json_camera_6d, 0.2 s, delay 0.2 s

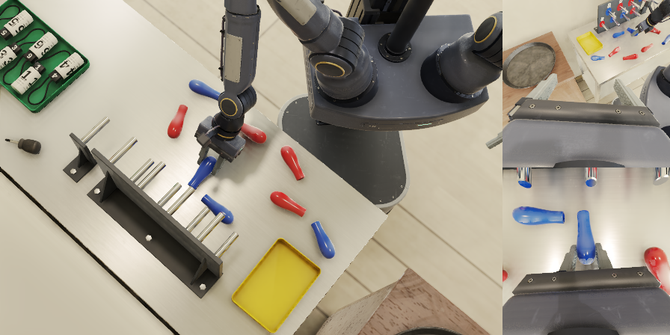R -106 -7 1416, -34 64 69, -80 -58 14, 34. L 509 1 1125, -75 52 40, -34 -83 45, 110. Camera 1366, 6 -33 -94
{"right": {"position": [-0.106, -0.007, 1.416], "rotation": [-0.490, 0.505, -0.710, -0.803, -0.579, 0.142], "gripper": 0.034}, "left": {"position": [0.509, 0.001, 1.125], "rotation": [-0.567, -0.204, -0.798, -0.335, -0.828, 0.449], "gripper": 0.110}}

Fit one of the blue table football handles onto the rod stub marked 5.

{"right": {"position": [-0.106, -0.027, 1.378], "rotation": [-0.447, 0.489, -0.749, -0.754, -0.657, 0.021], "gripper": 0.000}, "left": {"position": [0.511, 0.002, 1.125], "rotation": [-0.566, -0.205, -0.799, -0.335, -0.828, 0.450], "gripper": 0.110}}
